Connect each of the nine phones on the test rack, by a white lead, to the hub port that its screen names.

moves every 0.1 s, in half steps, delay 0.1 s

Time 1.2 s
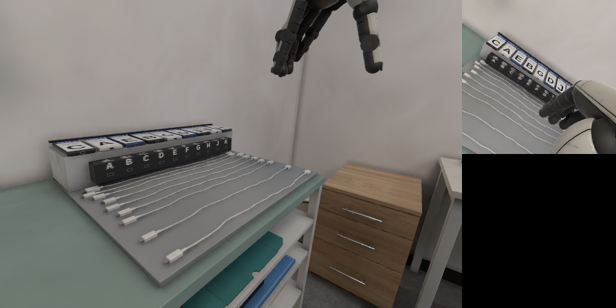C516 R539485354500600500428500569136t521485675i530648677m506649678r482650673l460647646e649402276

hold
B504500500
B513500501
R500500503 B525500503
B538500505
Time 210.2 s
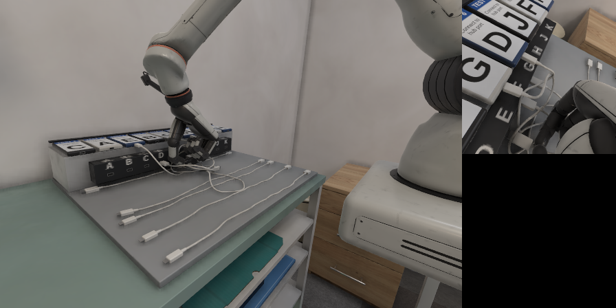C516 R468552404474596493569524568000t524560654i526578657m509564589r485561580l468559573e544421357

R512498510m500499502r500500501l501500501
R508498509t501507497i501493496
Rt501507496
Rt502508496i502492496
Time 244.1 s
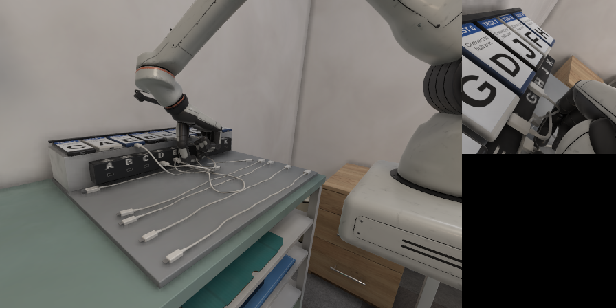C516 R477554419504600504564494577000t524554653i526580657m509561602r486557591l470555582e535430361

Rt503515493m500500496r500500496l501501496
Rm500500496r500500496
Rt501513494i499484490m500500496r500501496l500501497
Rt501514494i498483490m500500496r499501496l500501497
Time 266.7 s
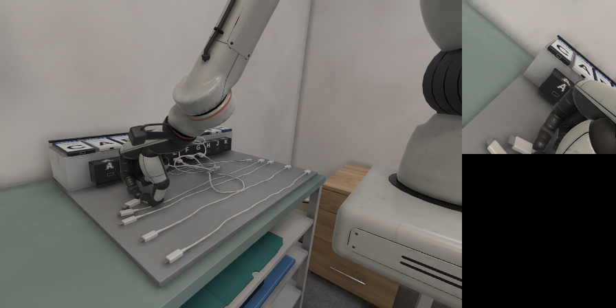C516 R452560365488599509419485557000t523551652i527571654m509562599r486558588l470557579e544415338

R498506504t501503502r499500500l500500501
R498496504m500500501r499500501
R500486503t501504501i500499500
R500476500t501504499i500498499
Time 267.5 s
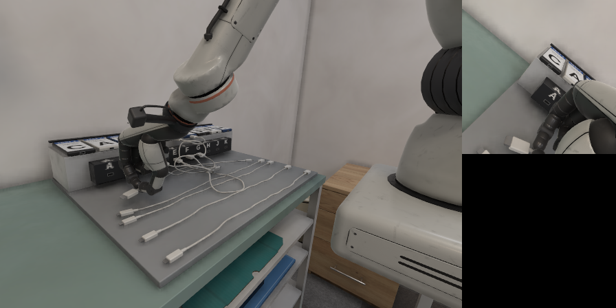C516 R453553365488599510420484557000t524554654i528571656m509562598r486558588l470557579e550411337

R501498501m500500496r500501496l500501497
Rt501508497i501493496m500500496r500501496l500501497
Rt501509496m500501496l500501497
R503498500500504500500t501510496i501492495m500501496r500501497l500501497
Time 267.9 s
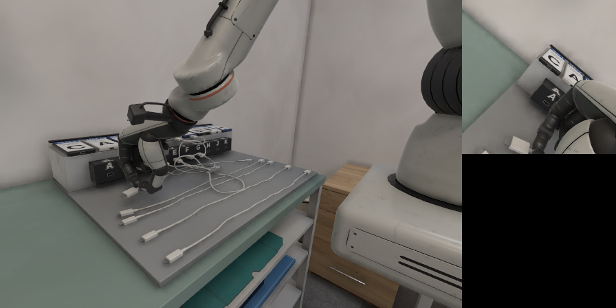C516 R453553365488599510419484557000t524554655i528571656m509562593r486559583l469558575e550411337

R503496500500510500500m500501497r500501497
R503492500501516499500m500501498l500501498
R504488502501524499500t501511495i501490494r499502498
R506486500500530497500t502512494i502489493
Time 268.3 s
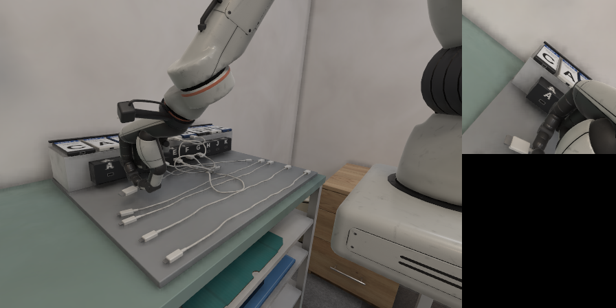C516 R453551365489599512427484567000t524554655i527571656m509564590r486560580l469559573e550411335

R507484502500534497500r500501500
R508484500500536497500t502513493i502488492m500500501r500500501l501499501
R508486500499536496500t502514493i503487492
R513490499497536497500m500499502r500499501l501499502
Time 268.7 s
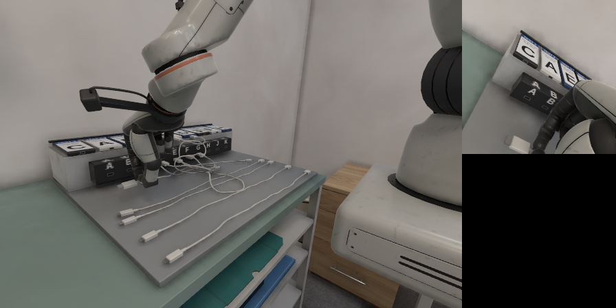C516 R454548365493599513444486582000t525555655i528571656m509564590r486561580l469559573e549411333

R514492498497536497500
R516494496499536496500t502511495i502490494m500499502r500499502
R517496495499536496500t501508496i501493496m500500503l501499502
R517498495497536497500t501505498i501496498m500500504r500499503l501499503
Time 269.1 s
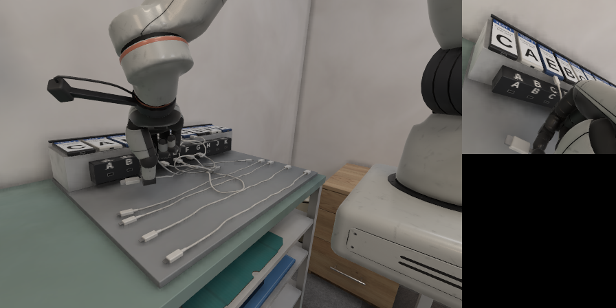C516 R458547364499599512471488595000t524554655i527571656m509562593r486559583l469558575e546413330

R517498495497536497500m500500505r500499504l501499504
R519498496499536499500t501506497i501495497r500499504
R519498496499536499500i501494496
R513498499497536497500t501507497
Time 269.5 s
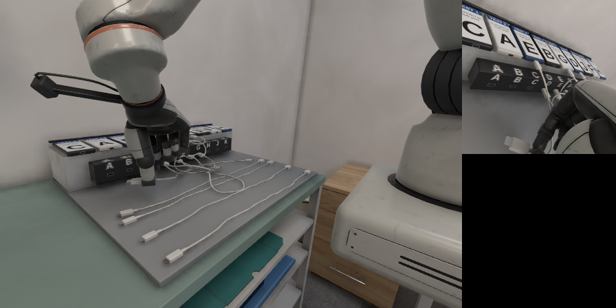C516 R462547363502599510498490600000t524554655i527571657m510562597r486558587l470557579e542416329

R508498500497536497500t501508496i501493496
R501500504496534498500t502508496r500500499
R495502510497536500500t502509496i502492495
R491504514497536500500i502491495m499500500l500500499
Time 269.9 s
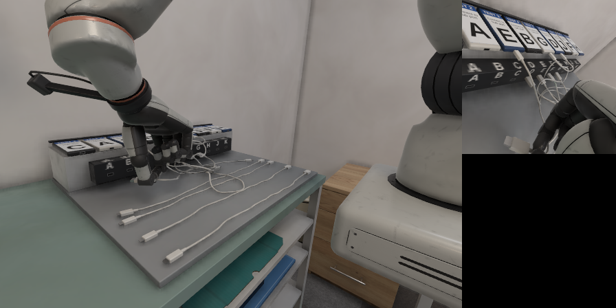C516 R462547363505600506525493596000t524554655i527571657m510562597r486558587l470557579e536420330

R490504515496536498500t502510495i502491494m499500499
R490504515497536500500t501511495i501490494r500501499
R490504515497534500500t501511494m500500498r500501499l501500499
R488504514496534501500t502512494i502489493r500501498
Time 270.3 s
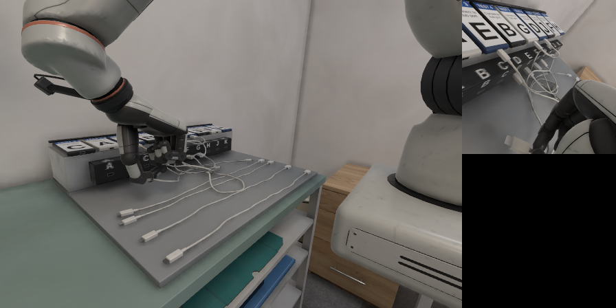C516 R460548366507600502550495586000t524555655i527571657m509562596r486559586l469557578e528427333

R488502514497536503500l501500499
R490504515499536501500t502513493i502488492m500500499l500501499
R488504517497532500500t500514493m500500499r499500499l500501499
R485506522497526503500i498488492m500500498r499500499l500501499
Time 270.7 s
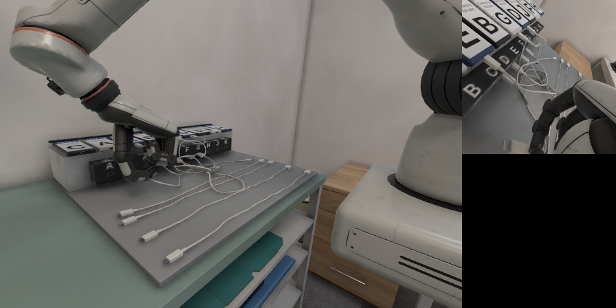C516 R456549369506600499571496570000t524555655i528571657m509562595r486559584l469558577e522434337

R482508528497520503500
R481508529499512501500t502510495i501491494
R478508529500506500500t501507496i500493495m500500501r500500501l501499501
R484506524t501505497i500496497m500500503r500500502l501499502
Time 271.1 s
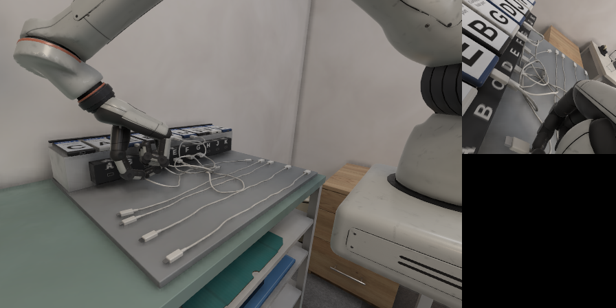C516 R452551375505600497579497562000t523555655i527571657m509562593r485559584l469558576e517442341

R492504515i501495496m500500504r500499503
R498500507t502506497i501494496m500500504l501499502
R500498503t502507497m500500502
Ri501493496m500501499r500501499l501500499
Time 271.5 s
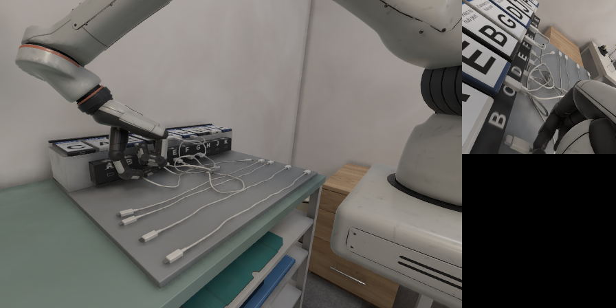C516 R450552377506600497579497562000t523555655i527572656m509562597r486558587l470556579e516443342

Rt503508497i502492496m500501497r500501497l500501497
Rt503508496i502491495m500501496r500501496
Rt503509496m500501496r500501496l500501497
R501496499504498499500t502510495i501491494r500501497l500501497
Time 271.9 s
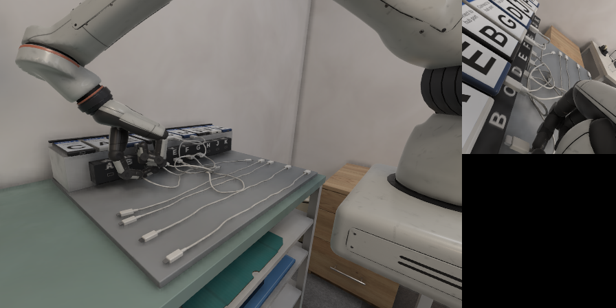C516 R450552377505600497579497562000t523555655i528571657m509563594r486559584l469557576e516443342

R500496500510496496500m500501497r500501497
R499498499517496492500r500502498l500501498
R499500496524494488500i502490494m500500498
R499500496527492488500t503512494i502489493r499501499
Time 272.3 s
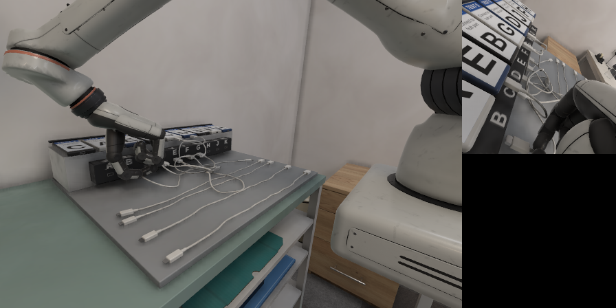C516 R450552378511599509576486563000t523555655i527571657m509564590r486561580l469559573e513447339

R499500496526494490500t503513493i502488492
R500500500520496492500i502488492
R501500499511498495500t500511495i498491494m500500502r500499501l501500501
R503498500506498497500t500508496i498493495m500499503r500499502l501499502
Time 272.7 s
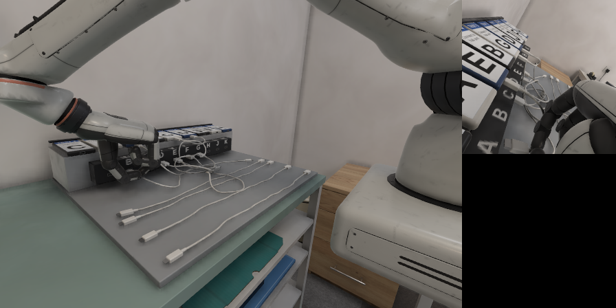C516 R449552378516596524573472563000t523555655i528571657m509564590r485561580l468559573e510453335

Rt501505497i500495497m500499503r500499503l501499503
Rt500505497m500499503r500499503l501499503
Rm500500503r500499503
Rt502506497
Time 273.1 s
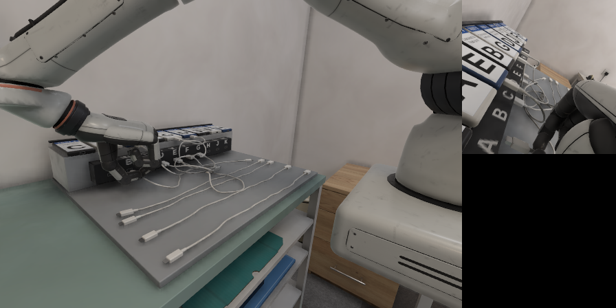C516 R449552378517595525572471563000t523555655i527571657m509562594r486559584l469558576e510453335

Ri501494496
R501498501503500497500t502507497i501493496m499500500r500500499
R501500501510500493500t502508496m500500499l501500499
R500502500516500488500i502492495m500500498r500501498
R499502501519500485500t503509496
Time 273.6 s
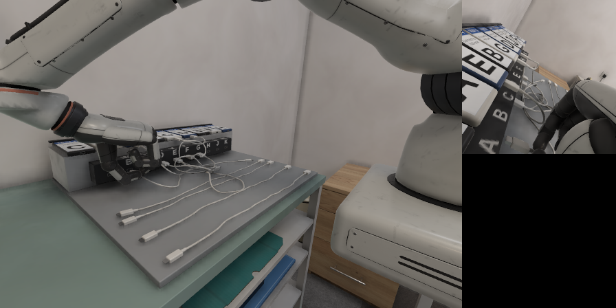C516 R449552378520593529571465562000t523555655i527571657m509562594r486559584l469558576e508458333

R498502504516500488500t503510495i502491494
R498502507
R497500508t502511495i501490494m500500501
R496498507t503511494i502489493
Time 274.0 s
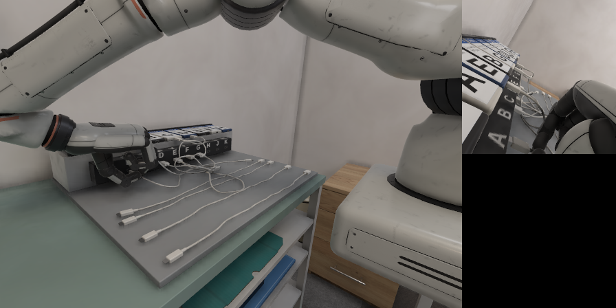C516 R449552380527589537568455558000t523555655i527571657m509562593r486560583l469558576e506465333

R494498505501502499500t503510495i502491494m500501499r500501498l500501498
R494496505503504497500m500501497r500501497
R494496505502504496500t503511495i502490494l500501498
R491496508502502496500t503513493i502488492m500501498
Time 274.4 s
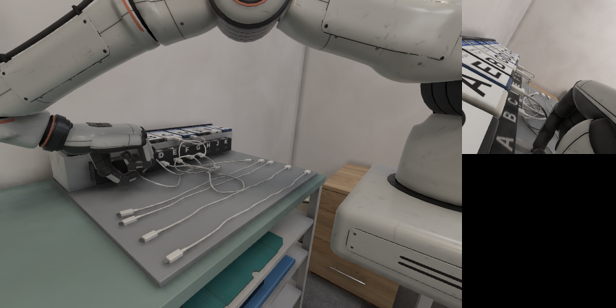C516 R447552380529588537568454556000t523555655i527571657m509563591r486561581l469559574e504471333

R490498510503502497500t504514492i503487491
R488496514t504515492i503486490
R487494515i501485490
R488494517t506515492m500499501
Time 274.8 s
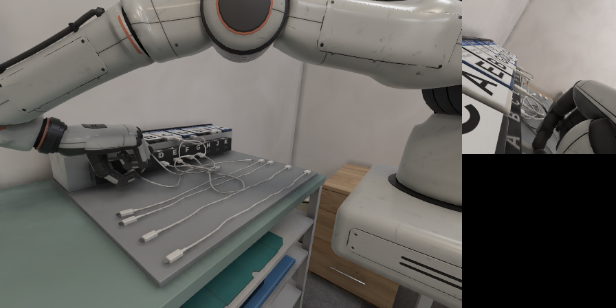C516 R446552381532587537568452555000t519556655i527573657m509564590r486561580l469559573e503477334

R488492517t507515492i504483489
Rt507516491i504482488
Rt507516490i504481487
hold
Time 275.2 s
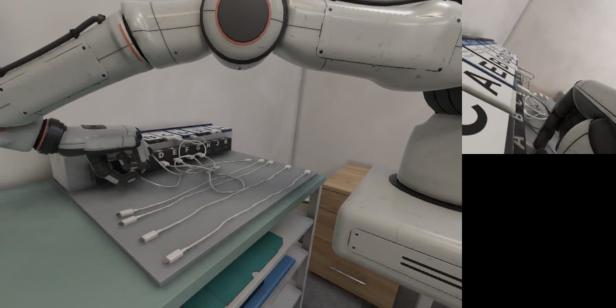C516 R446553381532587537569452555000t520558655i526574659m510563591r486561580l469559573e503478334

Rt507517489i504480485
R491488511
R493490510t507518489i504479485m500501499
R498490504
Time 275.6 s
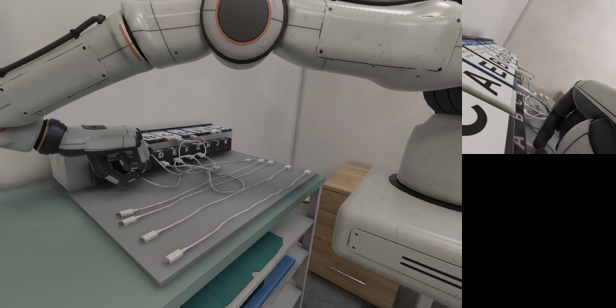C516 R446553381531587537569452555000t520558655i527574659m510563591r486561580l469559573e503478334

R506492497
R513494491
R520500487
R523500484500502500500t506516491i503482488m500500498r499501498l500501499
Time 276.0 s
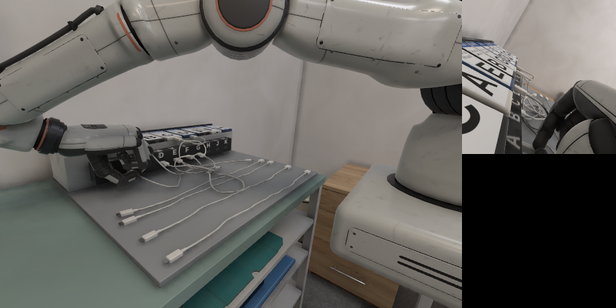C516 R447552380531587538568452555000t520557655i527573658m509564590r486561580l469559573e504472333

R517500486t505511493i502486491r499501497l500501498
R510498493t505509495i502489493
Rr500501499
R504498499l501500501
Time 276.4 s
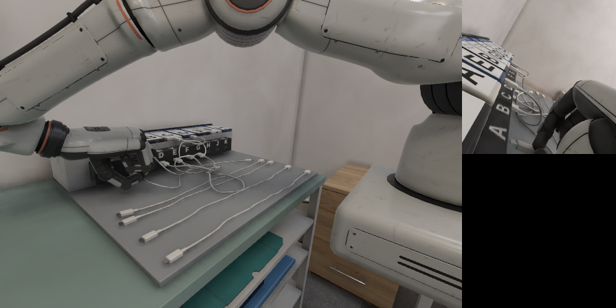C516 R450553378531587538569452554000t522556655i529572658m510564588r485561578l468560571e504470332

R504498499r500500501
Rm500500501
R504498499501502499500
R506496497503504497500
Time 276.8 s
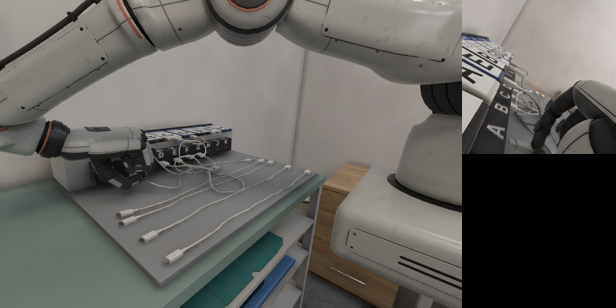C516 R450553377532587538569452554000t522556656i530572658m510564589r486561579l468560572e504471332

R509496495506506492500t503511494i499489492
R512496492509508492500t503510495i499490493
R511502495t503512494i499488492
Rt503514493i498486491
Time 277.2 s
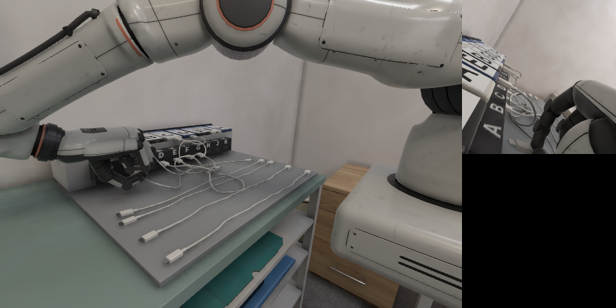C516 R451552376537584540569446549000t523556655i531572657m509564589r486561579l468560572e503476331

Rt504512493i500487491
Rt505510495i502489493m500500499
hold
Rt504510495
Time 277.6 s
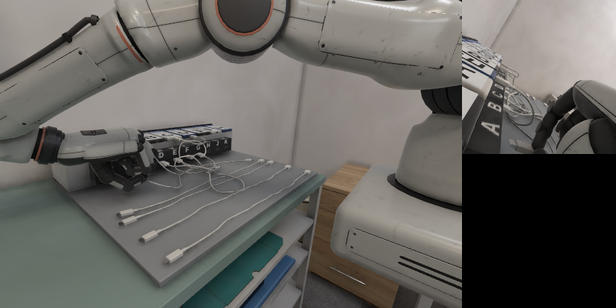C516 R452552376537584540569446549000t520556655i527572658m510564589r486561579l468560572e503476331

hold
hold
R506498500
hold
hold
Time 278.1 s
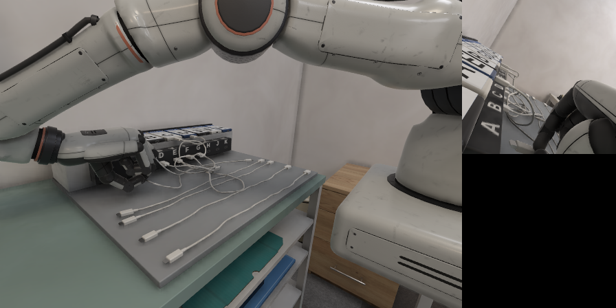C516 R452552376537584540569446549000t520556655i527572657m510564588r486561579l468560572e503476331

hold
R507484499497496503500
R513472496490490507500
R517472492484486512500t505509495i502491494m500500501
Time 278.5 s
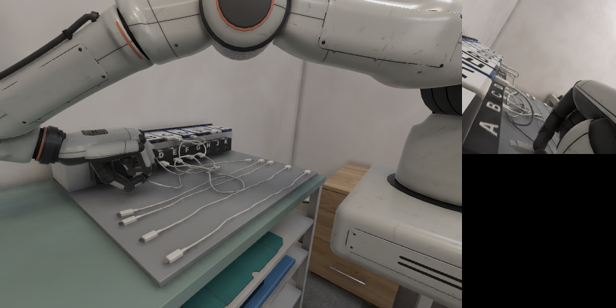C516 R453551376536585540568448551000t520556655i527572657m510564588r486561579l468560572e505468331

R520486492480482513500t505507496i502493495m500499503r500499502l501499502
R519502491477480516500i502492495m500499505r500499503l501498503
R515512489475480515500t504506497i501494496m500499505r500498504l501498504
R507512488474480513500t503505498m499499506r500498505l501498504
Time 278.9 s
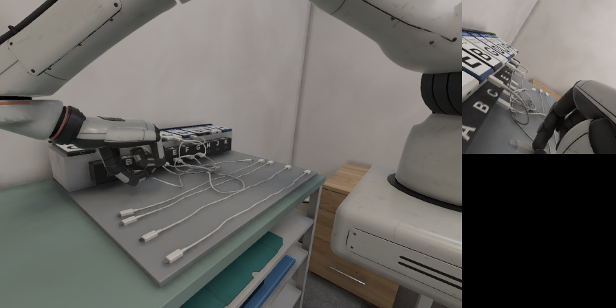C516 R455550374521593530565464567000t522556655i528572657m510563592r486560582l469558574e513447331

R500508489473480515500t503506497m499499505l501499504
R497506491473480512500i501493496r500499503
R496508490474480510500t504507497
R496516493480486508500t504508496i501492495
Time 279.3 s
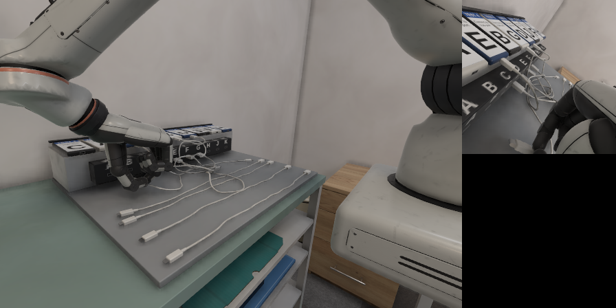C516 R454554370509599514555483582000t522555655i528572657m509562597r486558587l469557579e520436332

R500524497489492505500
R501524499
R503516500t504510495i502491494m500500499r500501499l501500499
R503506500t504506497i501495496m500500501r500500501l501500500
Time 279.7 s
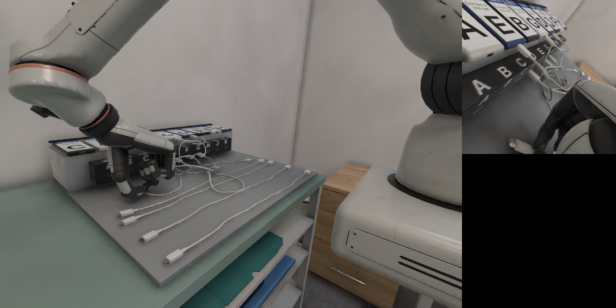C516 R454559369506600507551491585000t522555655i527572657m509562598r486558587l469557579e520436333

Rt503498499i499506499m500500503r500500503l500500502
Rt502490501i497515500m500502505l500499506
Rt502489502i497516501m500502505r500500503
R501498501t500491500i498512501m500500503r500500503
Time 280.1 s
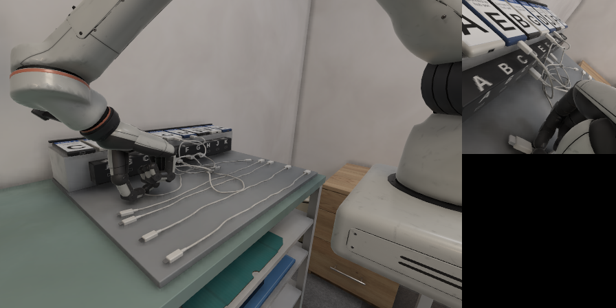C516 R454560369505600507551491585000t524550655i526581656m509563601r486558590l469556582e520436333

Rt500495501m500499502r500500503
Rt501496500i500501500m500499502
Rt500499500r500499502
hold
hold
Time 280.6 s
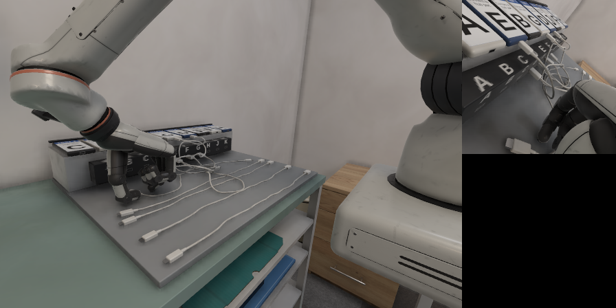C516 R453560369505600507551491585010t524544655i525589657m509562605r486557594l469556584e520436333

Rt500501500
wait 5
R503494500
R503488500t500501500i500498500
R507476496i500498499
R513466493t501506497i501494497m500500498r500500498l501500498
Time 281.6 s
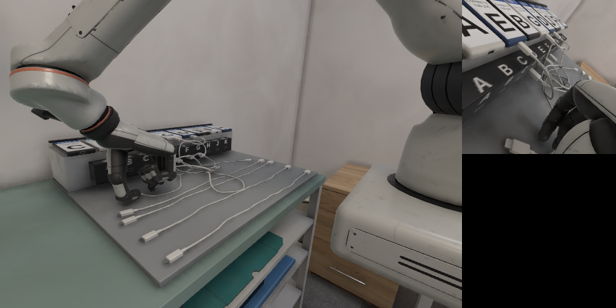C516 R454558369505600507551491585009t524545655i525588657m509562605r486557594l469556584e521435333

R519464491t500503500i500497500m500500501r499500500l501500500
R519466491t500503499i500496499m500499500r500500499l501500499
R513478493t499498501i499501501m500500502r500500501l500500501
R506490497t500499500i500498500
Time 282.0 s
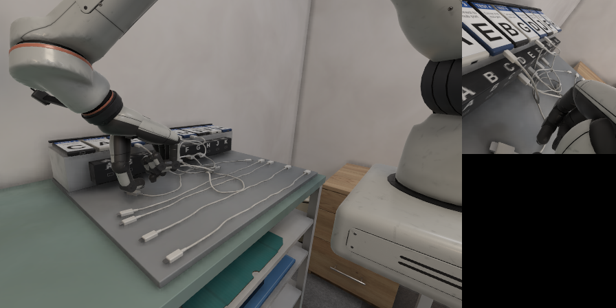C516 R457551367505600507551491585003t525549654i525585656m509562604r486557593l470556584e525430332

Rt501505498i501494498m500500497r500501498l500500498
R503498500t500500501i500499500m500500501r500500501l500500501
R503498500500498500500t500500501r500500501
R499502501501494499500
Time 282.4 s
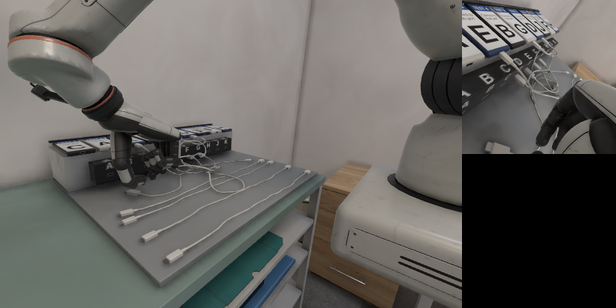C516 R457551367505600507551491585001t525550654i526582655m509561604r486557593l469556584e526430332

R493504501503486497500i500501501l501500500
R486510502506476497500
R483514505507470499500
R486524505507474499500
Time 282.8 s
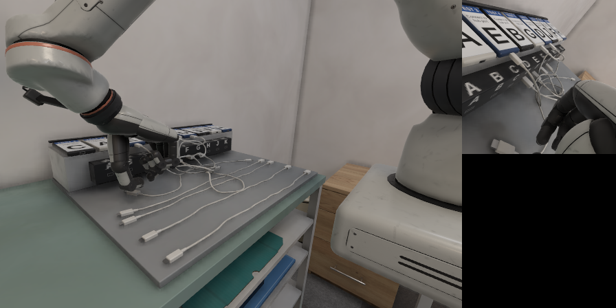C516 R454552368506599511539488591003t525549655i526585657m509562606r486557594l470556585e525431330

R490530504504480499500
R496532501503488500500
R500528500
R503522500
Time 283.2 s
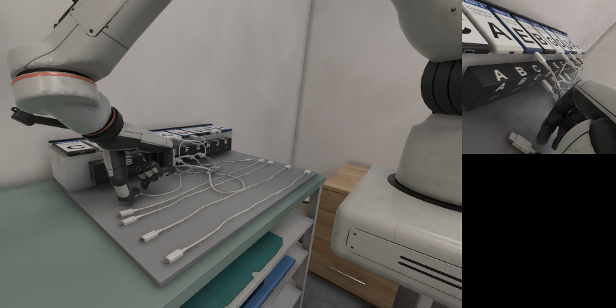C516 R452558369506599514527485595003t525549655i526585657m509562606r486557594l470556585e523433330

R504516502
hold
R506512503i500498500
Rt500502503i500495500
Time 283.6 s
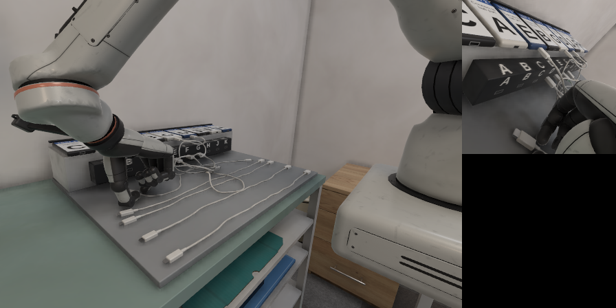C516 R452560368505599514527485595001t524550652i526585657m509562606r486557594l470556585e522434329

hold
Ri501495500
Rt501502502i501494500
hold
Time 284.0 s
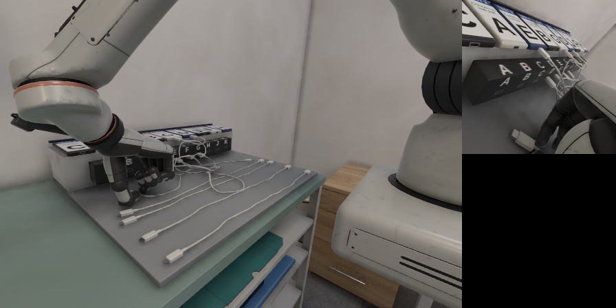C516 R451560368504599514527485595000t524552653i526581657m509562606r486557594l470556585e522434329

Ri501494500
Rt501503501i501494499
Ri500495499
hold
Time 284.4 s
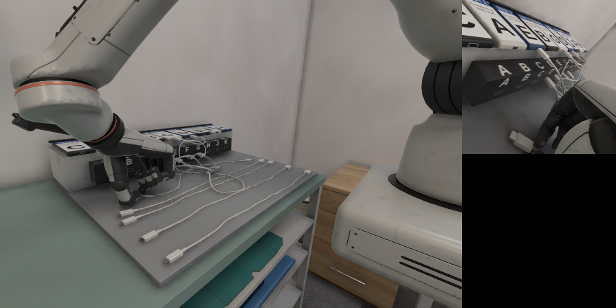C516 R452560368504599514527485595000t524553654i527577657m509562606r486557594l470556585e522434329

Rt501503501
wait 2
Rt500503501
Ri500496500
hold
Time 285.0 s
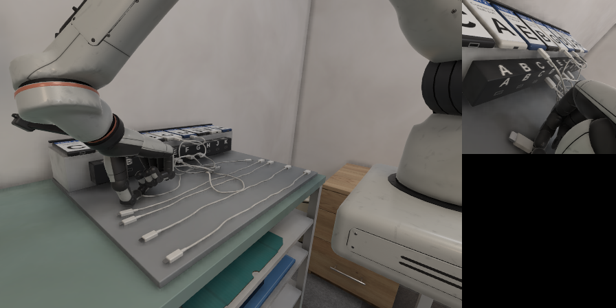C516 R451560368504599514527485595000t524555653i526576657m509562606r486557594l470556585e522434329

Rt500503501i500500501
Rt501502499i501496498m500500499r500500499l500500499
Rm500500497r500500497l500500498
R506514503m500500496l500500497
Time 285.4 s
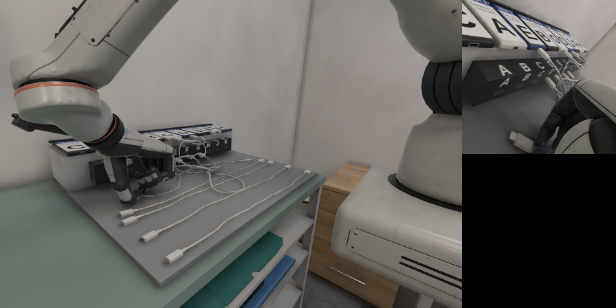C516 R452560368505599515527485595000t524556653i527576656m509562605r486557594l470556584e522434329

Rr500501497
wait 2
Rm500500499r500500499l501500499
hold
R504504502
R504494502
R504484502
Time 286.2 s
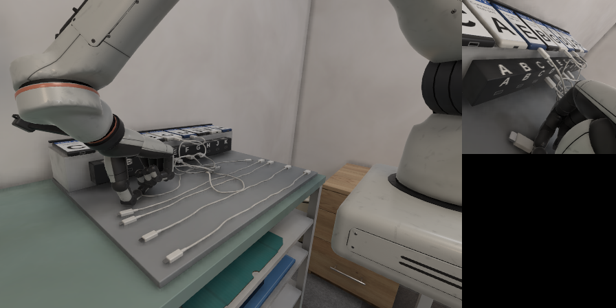C516 R452560368505599514527485595000t524556653i527575656m509562601r486558589l470556581e522434329

R506474500m500500499
R507466499t500503499r500500499
R506462497m500500498r500501498l500501499
R504472496
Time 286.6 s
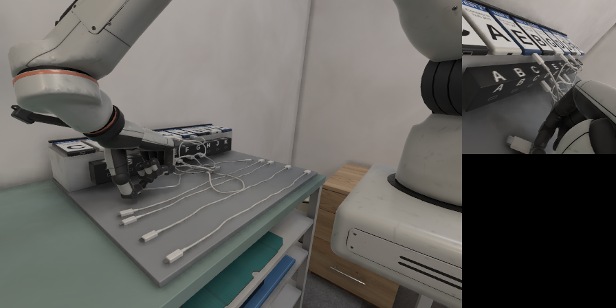C516 R452555368505599514527485595000t524556654i527574656m509562600r486558589l470556581e525430329

R504488499t500504499i500496499m500501497r499501498l500501498
Ri501496498m500501497r499500497l500501498
Rt501505498i501495497m500501497r500501497l500501497
Rt501506497i501494497m500500497r500501497
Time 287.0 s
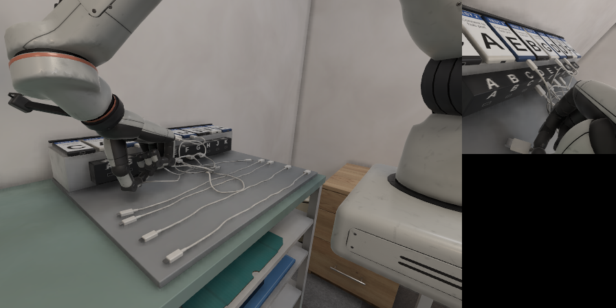C516 R453552368505599515527485595000t524556654i527574657m510563597r486558586l469557578e526429329

Rt501507497m500500497r500501497l501500497
R504502499500504500500i501493496m500500497r500501497l501501498
R509508497499510501500t501508497m500501497r500501497l500501498
R510516496499512501500t501509496i502492495m500501497r500501497l500501498
